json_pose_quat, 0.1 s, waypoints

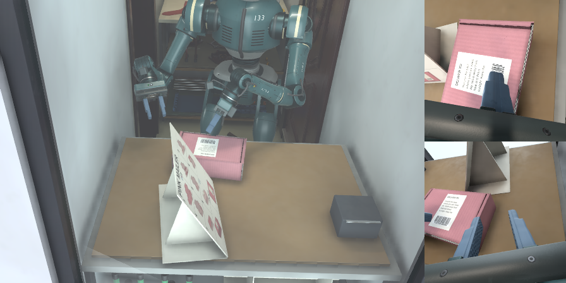R 597 -211 971, 72 47 -51, 52 -85 -5, 40. L 575 -22 930, 42 -40 -82, -91 -10 -41, 0. Base. Camera 1832 256 1769, -80 -17 -57, -23 97 4
{"right": {"position": [0.597, -0.211, 0.971], "rotation": [0.156, -0.840, -0.225, -0.467], "gripper": 0.040}, "left": {"position": [0.575, -0.022, 0.930], "rotation": [0.004, -0.677, 0.671, -0.303], "gripper": 0.000}, "base": [0.000, 0.000, 0.000]}

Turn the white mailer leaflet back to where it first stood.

{"right": {"position": [0.602, -0.217, 0.968], "rotation": [0.178, -0.859, -0.197, -0.437]}, "left": {"position": [0.502, 0.019, 0.935], "rotation": [0.003, -0.674, 0.673, -0.306]}, "base": [-0.001, 0.000, 0.001]}
